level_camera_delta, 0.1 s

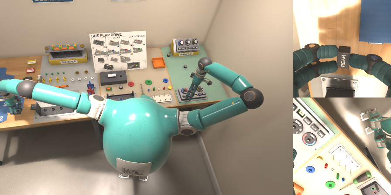R 372 972 720, 0 100 0, -47 0 -88, 126, tips 0 -75 146, 12 74 147, -12 74 147. L -743 1170 629, 2 99 -12, -15 12 98, 12, tips 0 16 129, 12 -13 130, -12 -13 130. Base. Camera 1217, 7 83 55, 100 -8 0

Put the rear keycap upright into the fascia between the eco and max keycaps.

R500500500i500500500m500500500 L518456510499515500488t500496498i500504498m500504499 B500500500
